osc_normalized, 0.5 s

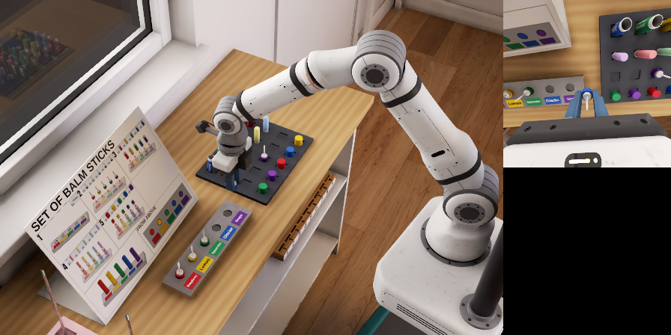R 565 220 889, -1 -1 -100, 16 -99 0, 20. Camera -201 1101 2148, 44 -54 -72, -78 -63 0

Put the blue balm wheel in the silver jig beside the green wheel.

[-0.131, 0.534, -0.088, 0.000, 0.000, 0.000, 1.00]
